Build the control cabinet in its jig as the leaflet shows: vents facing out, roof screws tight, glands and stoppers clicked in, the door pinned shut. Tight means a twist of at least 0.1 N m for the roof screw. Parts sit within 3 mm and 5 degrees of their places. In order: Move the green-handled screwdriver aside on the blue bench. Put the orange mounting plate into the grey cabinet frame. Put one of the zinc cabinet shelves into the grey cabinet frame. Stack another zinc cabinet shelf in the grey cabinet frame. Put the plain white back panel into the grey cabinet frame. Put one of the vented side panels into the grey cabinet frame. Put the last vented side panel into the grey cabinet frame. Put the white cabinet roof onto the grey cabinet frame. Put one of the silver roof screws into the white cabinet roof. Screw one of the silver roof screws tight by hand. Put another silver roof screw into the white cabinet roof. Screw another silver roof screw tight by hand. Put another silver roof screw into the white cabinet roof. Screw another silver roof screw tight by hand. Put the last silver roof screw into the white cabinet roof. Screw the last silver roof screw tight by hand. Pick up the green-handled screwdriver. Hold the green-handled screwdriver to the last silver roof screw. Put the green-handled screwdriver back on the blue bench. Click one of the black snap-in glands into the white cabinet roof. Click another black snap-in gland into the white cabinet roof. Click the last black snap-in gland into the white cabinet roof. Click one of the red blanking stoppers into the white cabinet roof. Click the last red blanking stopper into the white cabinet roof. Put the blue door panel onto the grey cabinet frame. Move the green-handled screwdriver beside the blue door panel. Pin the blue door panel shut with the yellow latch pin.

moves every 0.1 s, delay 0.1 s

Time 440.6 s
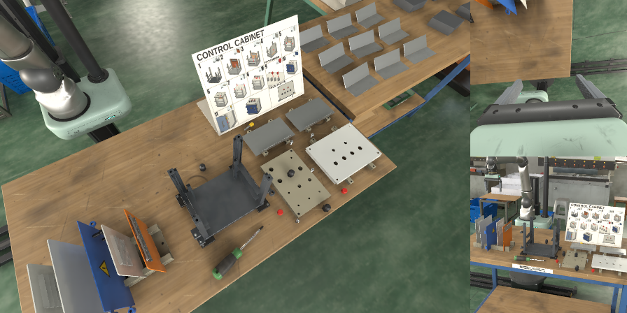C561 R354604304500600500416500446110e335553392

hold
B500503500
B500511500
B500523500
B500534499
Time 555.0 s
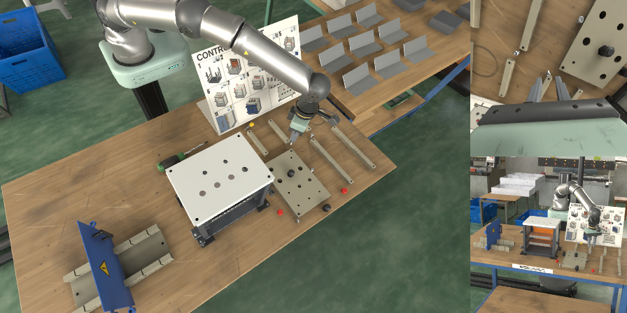C561 R555673366500600500454500411027e475588399

R500518501
R500516500
R500512500
R500506500
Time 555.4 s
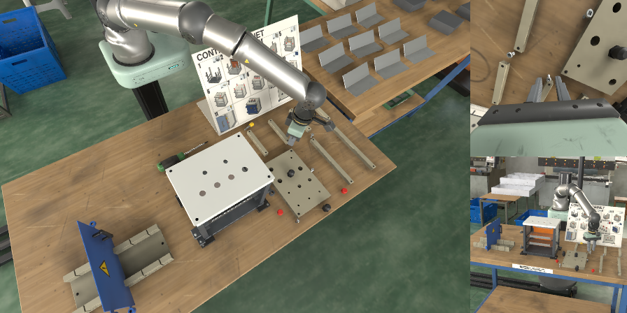C561 R555681366500600500454500411027e476593399

hold
hold
R500500500501500500473
hold
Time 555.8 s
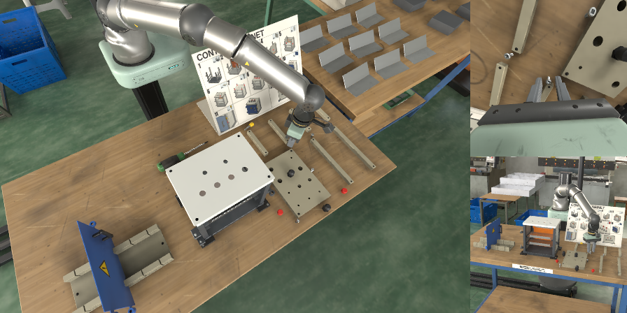C561 R555682366500600500454500411027e477593399

R500500500500500500500
hold
hold
hold
R499491499500499500500
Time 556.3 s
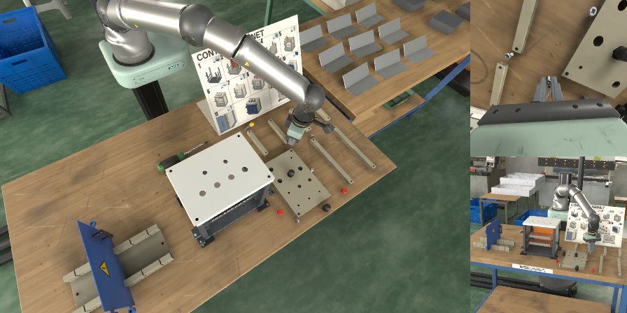C561 R555682366500600500454500411010e477594399

R497481498500495500500
R489470494500483500500
R481462489500470500500
R476457486500463500500
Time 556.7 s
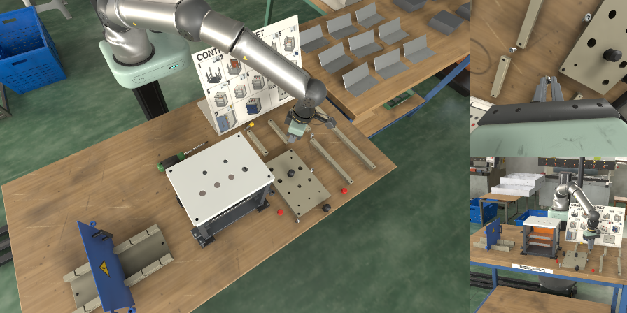C561 R553675365500600500465500406010e474587398

R475455486500460501500e472470486
R475455486500459501500
R475455485500459500500
R475455486500459500500
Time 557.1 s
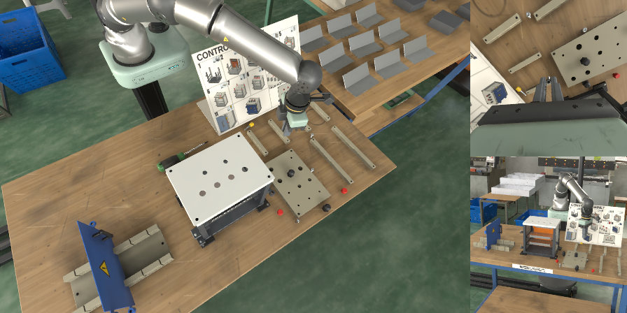C561 R542655358500600500524500403010e462573392

R474456485500459501500
R472459483500458501500
R469463482500457500500
R465469480501456500500
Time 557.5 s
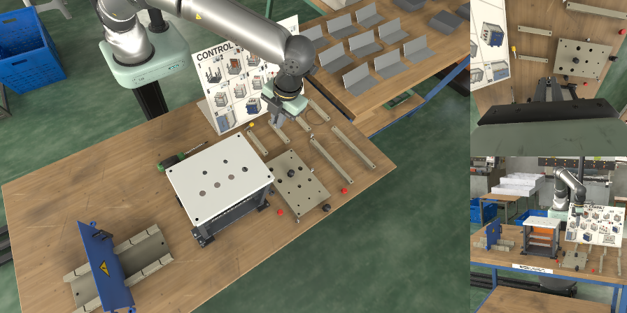C561 R531636352500600499577499436010e449563389

R462476478500456501500
R461485477500459501500
R462490478500463500500
R470496483500472500500e474497489
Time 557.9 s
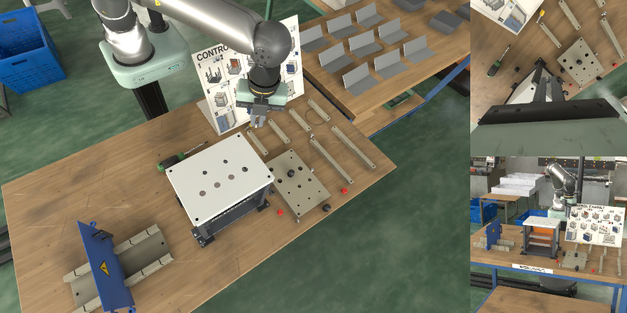C561 R514625343500600500600500496010e435556385

R481499489500482500500
R491501495500491501500
hold
hold
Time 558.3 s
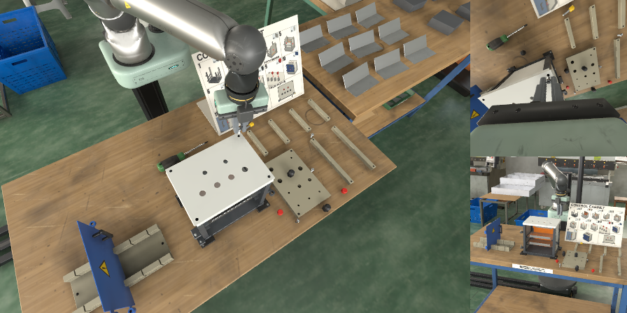C561 R504624338500600500596500527010e426556382

hold
hold
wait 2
R500502499500500499500
R500504498
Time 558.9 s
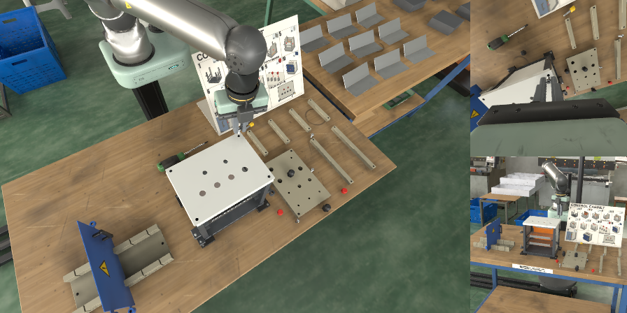C561 R505624338500600500596500527010e427556382

R500505499
R501505499
R500505500
R500504501
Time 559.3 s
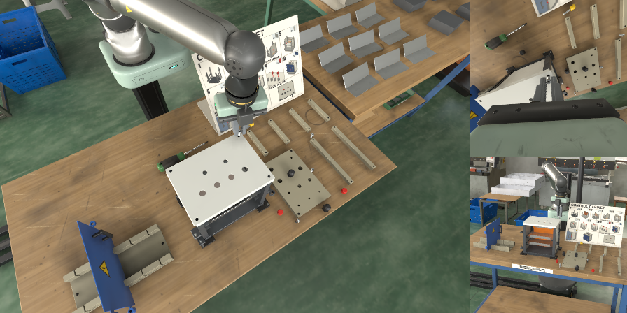C561 R505626337500600500596500527010e426556382

R500504501
R500505500
hold
hold
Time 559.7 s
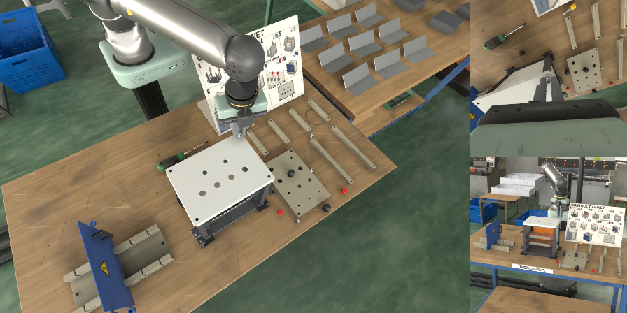C561 R505628337500600500596500527010e426556381

R500500500
hold
R500501500
R500503500
R500505500
R500505500
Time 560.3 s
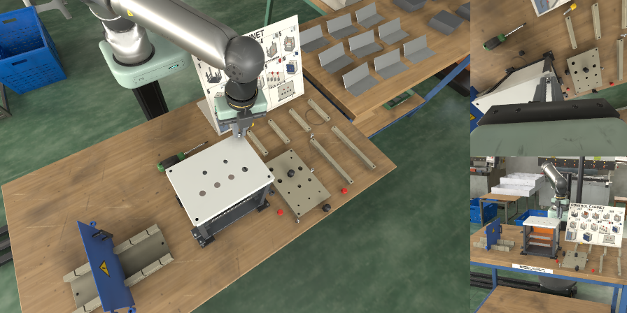C561 R505629337500600500596500527010e426557381

R500504500500504500500
R500503500501525500500
R501502500501547500500
R501502500500557500500
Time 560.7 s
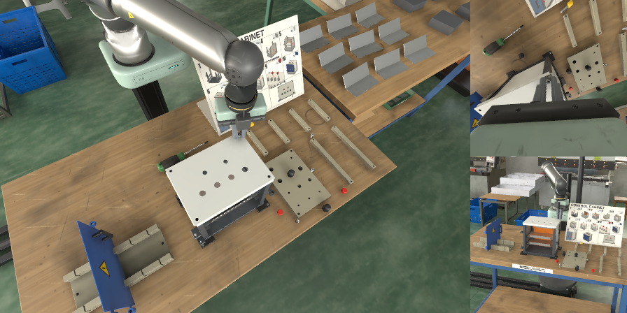C561 R505630337500600500599499511010e427557382

R501502499500559500500
R501502499500559500500
R501502499500559500500
R501502499500560500500
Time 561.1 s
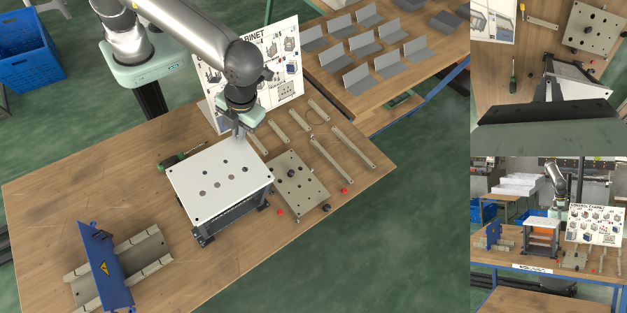C561 R504630337501600500564500423010e432552388

R501502499500560500500e508497508
R501502499501559500500
R501502499501559500500
R501502499500559500500
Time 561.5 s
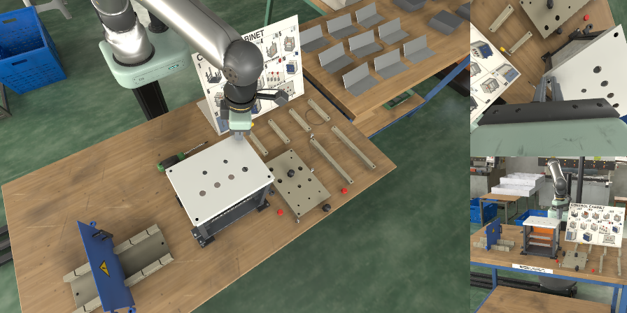C561 R504630337501600500490500400010e434551391

R501502498500559500500
R500502498500560500500
R500502498500560500500
R500502498500559500500
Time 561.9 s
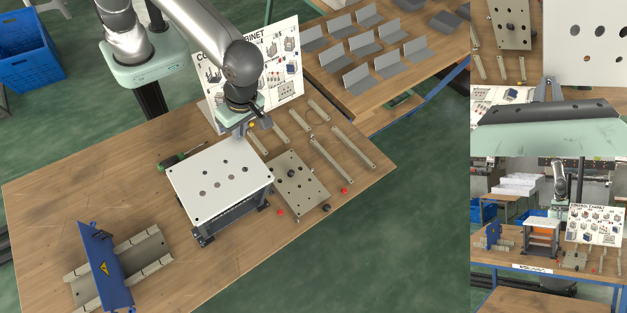C561 R504630337501600500410501456010e440549396

R500502498500559500500
R500502499500559500500
R500502499500559500500
R500502499500559500500
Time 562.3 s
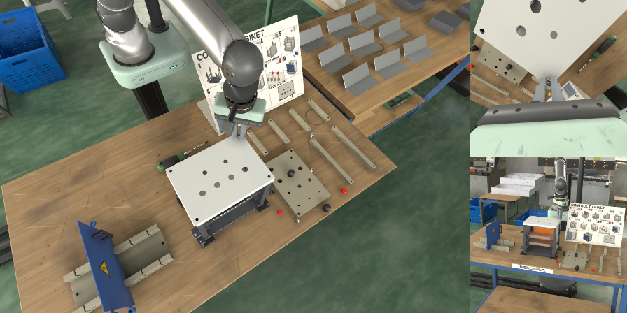C561 R505630337501600500405501532010e443548400

R499502499500560501500e508500506
R499502499501560501500
R499502499501559500500
R500502499500559500500
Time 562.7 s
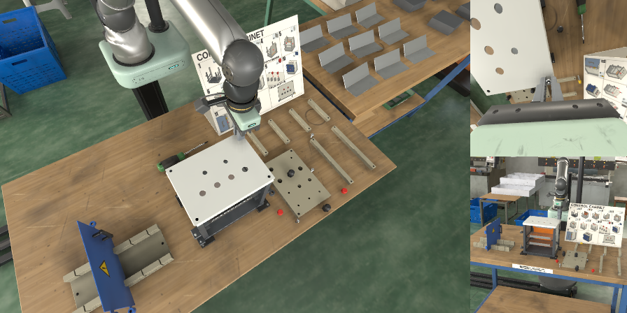C561 R505630337501600500477500597010e448548404

R500502499500555501500
R500502499500534501500
R500502500500512500500
hold
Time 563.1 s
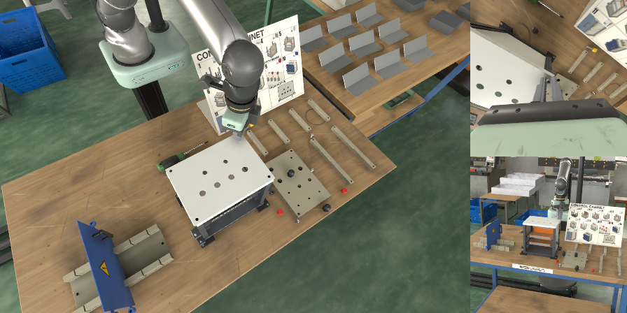C561 R505630337500600500538500592010e451549406

hold
R500502500500500500515
R500502500500500500506
hold
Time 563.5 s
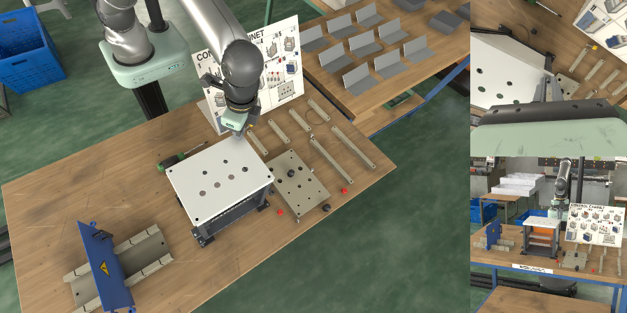C561 R505630337501600500540500592016e451549406

hold
R500500500
hold
R500500500500487500506
R500500500500463500500
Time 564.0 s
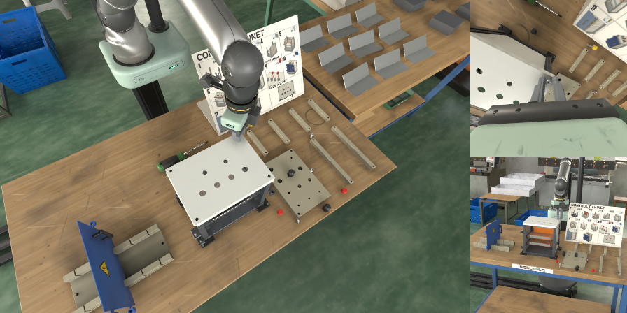C561 R505631337501600500540500592016e451549406

R500500499500447500500
R500500499500442500500
R500500500500441500500
R500500500500441500500
